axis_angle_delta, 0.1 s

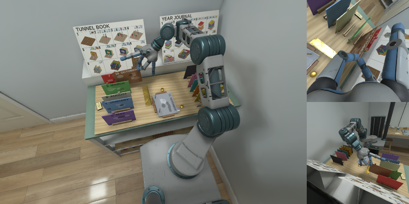R 601 140 201, -3 63 -77, 100 4 -1, 0, tips 0 -7 156, 115 0 146, 0 8 157, -115 0 146. Base. Head -10 58. Camera 8 152 738, 52 -9 -85, -17 -99 0

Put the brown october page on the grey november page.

position: -1.1 -5.6 0.6; rotation: 0.60 0.52 -0.61 9.0; thumb: 0.0 2.1 -1.5; index: -0.7 0.0 0.5; middle: 0.0 -3.3 -2.6; ring: 0.6 0.0 0.4
